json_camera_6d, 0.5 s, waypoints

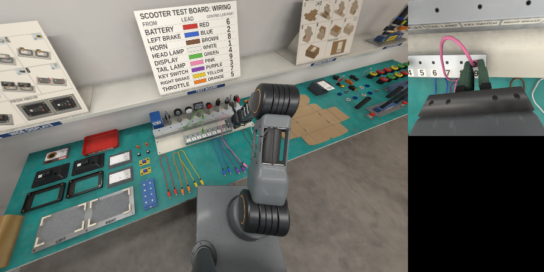R 164 -84 895, -25 11 96, 88 -39 27, 12. Base. Head 0 55. Camera 1559, 0 -57 -82
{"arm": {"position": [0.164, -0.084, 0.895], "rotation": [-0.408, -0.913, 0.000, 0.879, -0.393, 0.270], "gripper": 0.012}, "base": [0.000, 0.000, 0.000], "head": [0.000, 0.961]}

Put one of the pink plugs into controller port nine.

{"arm": {"position": [0.164, -0.069, 0.916], "rotation": [-0.412, -0.911, 0.002, 0.879, -0.396, 0.264], "gripper": 0.000}, "base": [0.000, 0.000, 0.000], "head": [-0.002, 0.959]}
